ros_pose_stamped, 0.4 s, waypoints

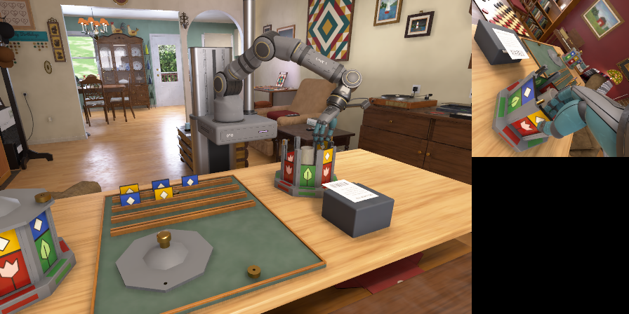R 509 158 136, -5 -3 -100, 19 -98 2, 17, tips 13 24 105, 18 54 105, 4 54 105. Base. Camera 1210 -458 381, -87 37 -32, 40 92 -2
pose: {position: {x: 0.5089, y: 0.1578, z: 0.1364}, orientation: {x: 0.995, y: 0.095, z: -0.028, w: 0.013}}
gripper: {position: 0.0174}
thumb: {thumb_x: 0.0133, thumb_y: 0.0242, thumb_z: 0.1048}
index: {index_x: 0.0184, index_y: 0.0541, index_z: 0.1051}
middle: {middle_x: 0.0037, middle_y: 0.0543, middle_z: 0.1055}
base: {forward: 0.0000, left: 0.0000, turn_left: 0.000}

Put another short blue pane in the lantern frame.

pose: {position: {x: 0.5100, y: 0.1552, z: 0.1685}, orientation: {x: 0.995, y: 0.099, z: -0.028, w: 0.014}}
gripper: {position: 0.0180}
thumb: {thumb_x: 0.0134, thumb_y: 0.0243, thumb_z: 0.1048}
index: {index_x: 0.0176, index_y: 0.0542, index_z: 0.1051}
middle: {middle_x: 0.0037, middle_y: 0.0541, middle_z: 0.1055}
base: {forward: 0.0000, left: -0.0001, turn_left: 0.000}
